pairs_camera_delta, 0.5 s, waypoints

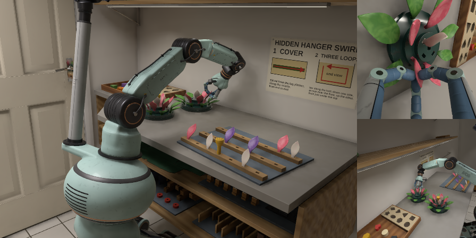R 170 -129 1721, -46 62 63, -9 -74 66, 4, tips 0 -10 132, 10 6 132, -8 4 132. Base. Camera 499, 2 -95 -32

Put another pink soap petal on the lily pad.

position x=+0 y=+5 z=+2 grip=-4 thumb thumb_x=+0 thumb_y=+1 thumb_z=+0 index index_x=-6 index_y=-5 index_z=-5 middle middle_x=+4 middle_y=+2 middle_z=-1 | base forward=+0 left=+0 turn_left=+0.0
